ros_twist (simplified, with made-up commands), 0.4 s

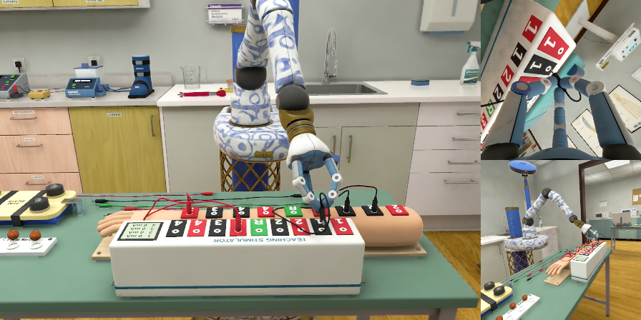R 709 122 971, 75 14 -65, 64 12 76, 7, tips 0 -15 146, 9 2 143, -10 3 143. Base. Camera 1356 -24 1297, -94 -1 -34, -1 100 -2

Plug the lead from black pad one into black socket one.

twist: {linear: {x: 0.016, y: -0.007, z: -0.019}, angular: {x: 0.00, y: 0.00, z: 0.00}}
gripper: {position: 0.000}
thumb: {thumb_x: 0.000, thumb_y: 0.000, thumb_z: 0.000}
index: {index_x: 0.000, index_y: 0.000, index_z: 0.000}
middle: {middle_x: 0.000, middle_y: 0.000, middle_z: 0.000}
cmd_vel: {linear: {x: 0.000, y: 0.000}, angular: {z: 0.000}}
